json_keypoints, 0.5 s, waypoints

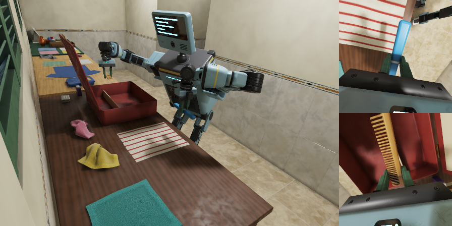R 368 -477 202, 6 11 -99, 86 -50 0, 32. L 413 224 189, -1 -1 -100, -93 37 0, 23. Base. Camera 1250 728 654, -73 -52 -45, -60 79 6
{"right": {"points": [360.7, -489.6, 321.6, 345.3, -463.6, 202.5, 390.4, -489.9, 202.4]}, "left": {"points": [413.8, 225.4, 308.7, 393.0, 231.6, 188.8, 433.2, 215.8, 188.7]}, "base": [0.0, 0.0, 0.000]}

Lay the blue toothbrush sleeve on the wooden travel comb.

{"right": {"points": [379.1, -473.8, 303.7, 362.8, -448.7, 185.0, 408.2, -465.7, 185.1]}, "left": {"points": [413.9, 225.1, 309.2, 395.0, 230.6, 189.2, 431.6, 216.2, 189.2]}, "base": [0.0, -0.1, 0.000]}
